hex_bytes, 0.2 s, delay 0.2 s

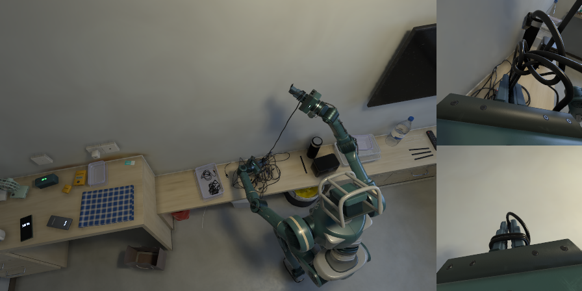R 275 1063 903, -79 -25 56, 29 -96 -3, 9. L 200 1851 931, 78 39 49, 53 -1 -85, 6. Base. Camera 1998, -6 86 50, 100 7 0

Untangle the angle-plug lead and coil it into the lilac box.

7D381C7D2800800800FFF7F28038048177FF7F9FFF800800800
